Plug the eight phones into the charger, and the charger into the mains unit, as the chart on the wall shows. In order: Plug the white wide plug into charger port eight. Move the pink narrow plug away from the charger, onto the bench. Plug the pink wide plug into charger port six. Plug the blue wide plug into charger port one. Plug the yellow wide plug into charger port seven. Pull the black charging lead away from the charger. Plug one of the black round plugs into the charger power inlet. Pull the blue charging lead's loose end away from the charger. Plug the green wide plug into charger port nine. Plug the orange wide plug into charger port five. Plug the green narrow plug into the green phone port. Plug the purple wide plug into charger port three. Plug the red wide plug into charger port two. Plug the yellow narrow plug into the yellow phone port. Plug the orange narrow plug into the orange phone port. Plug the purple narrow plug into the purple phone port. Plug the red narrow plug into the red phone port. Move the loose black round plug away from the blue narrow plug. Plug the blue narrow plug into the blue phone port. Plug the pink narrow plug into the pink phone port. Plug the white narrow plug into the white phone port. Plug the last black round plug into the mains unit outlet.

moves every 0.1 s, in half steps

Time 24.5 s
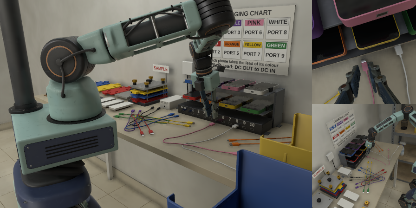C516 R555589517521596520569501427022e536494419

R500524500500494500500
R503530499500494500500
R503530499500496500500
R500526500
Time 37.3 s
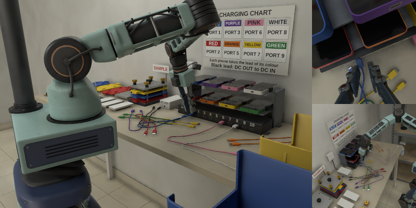C516 R536590537523596516557500418022e532494444

R503498473500566500500e491492520
R505500469499568502500
R506500466499568502500
R506500466498568499500e492496518
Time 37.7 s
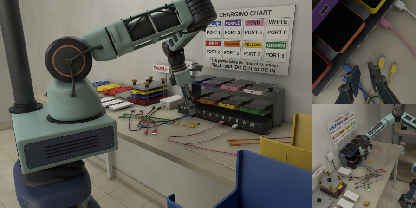C516 R537589531528596503509500400022e530491447

R505500465498566499500e494498513
R505500465500560500500e498498505
R504498471500548500500
R503500479498534499500
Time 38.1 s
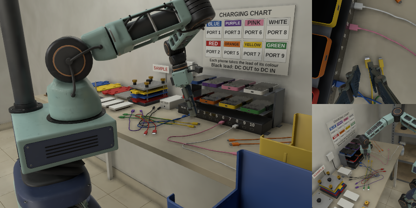C516 R538589523526596490465500406022e529491449

R500500489498520499500
hold
hold
hold
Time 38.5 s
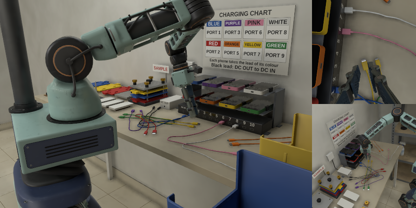C516 R538589522526596487456499410022e529490450

R501512498500496500500
R502524496500494500500
R502530496500494500500
R501530498e507522499
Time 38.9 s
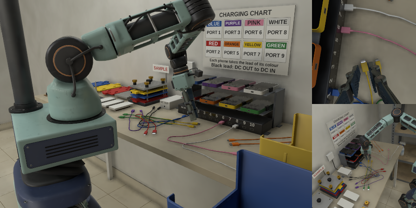C516 R538593521526596488459499409022e529492450

R500526500
R500522500500500500478
R500512500
hold
